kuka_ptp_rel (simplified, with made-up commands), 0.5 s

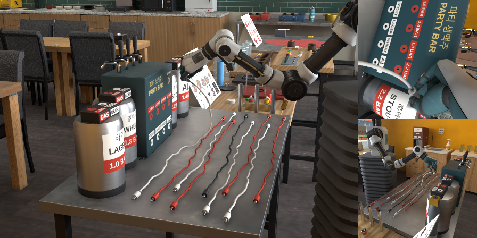R joints 31 16 95 -1 -76 -50, 594 -416 245, 25 -70 -67, 87 46 -15, 3, tips 14 35 124, 16 61 125, 6 45 62, -10 43 56, -22 41 51. Torso joints 360. Base. Camera 780 1360 630, -8 -95 -30, -100 9 0

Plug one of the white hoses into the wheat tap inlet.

PTP_REL {A1 -0.55, A2 -5.44, A3 -10.71, A4 15.88, A5 6.37, A6 -20.98}
GRIP(0.5)
SET_thumb({thumb_x 0.8, thumb_y 3.6, thumb_z -1.9})
SET_index({index_x 0.7, index_y -2.9, index_z -1.7})
